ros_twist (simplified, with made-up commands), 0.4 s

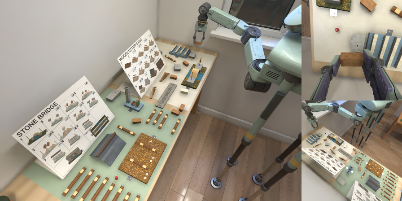R 776 -256 144, 1 0 -100, 91 42 1, 47. Base. Camera 102 983 887, 48 -50 -72, -72 -69 0

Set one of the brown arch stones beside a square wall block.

twist: {linear: {x: -0.121, y: 0.139, z: 0.057}, angular: {x: 0.64, y: 0.26, z: -0.17}}
gripper: {position: 0.039}
cmd_vel: {linear: {x: 0.000, y: 0.000}, angular: {z: 0.000}}
